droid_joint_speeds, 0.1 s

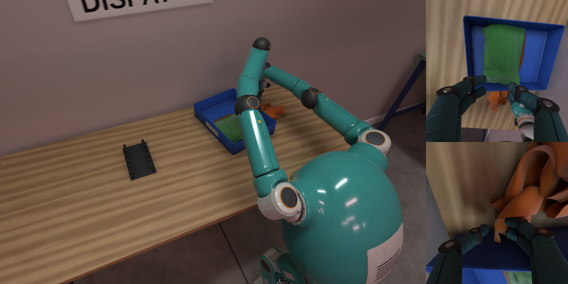R joints 112 32 -74 20 94 -82 -163, 735 -187 45, 16 10 -98, -99 9 -15, 27, tips 0 -22 146, 12 21 147, -12 22 147. L joints 140 23 -83 41 -71 101 53, 585 -43 260, 11 0 -99, 99 6 11, 36, tips 0 27 146, 12 -26 147, -12 -26 147. Torso joints 410. Base. Camera -184 634 977, 59 -36 -72, -52 -86 1

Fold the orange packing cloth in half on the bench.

[0.00, 0.00, 0.00, 0.00, 0.00, 0.00, 0.00, 0.85, 0.000, 0.027, 0.000, 0.000, -0.025, 0.000, 0.000, -0.025, 0.000, 0.00, 0.00, 0.00, 0.00, 0.00, 0.00, 0.00, 0.71, 0.000, 0.000, 0.000, 0.000, 0.000, 0.000, 0.000, 0.000, 0.000, 0.000, 0.000, 0.000, 0.00]
